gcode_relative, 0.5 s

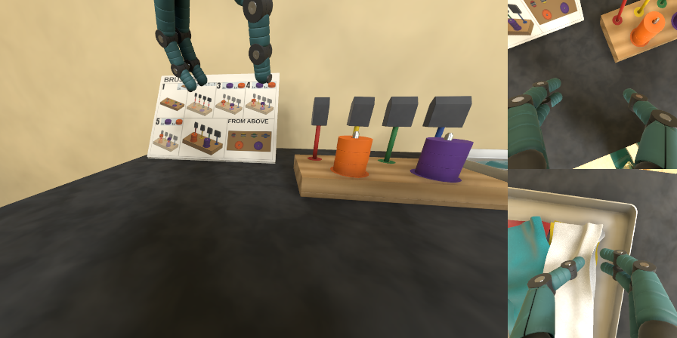R 460 -737 70, 3 -37 -93, -100 -6 -1, 22, tips 0 -20 145, 12 19 147, -12 19 147. L 432 38 200, 36 -21 -91, -53 -85 -1, 92, tips 0 55 145, 12 -54 147, -12 -54 147. Base. Head 0 20. Camera 193 0 159, 94 0 -34, 0 -100 0

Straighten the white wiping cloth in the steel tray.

T1 G91 G1 X1.1 Y3.2 Z-12.0 A-0.1 B0.0 C0.8 S23.8
T2 G91 G1 X0.0 Y0.0 Z0.0 A0.0 B0.0 C0.0 S91.9
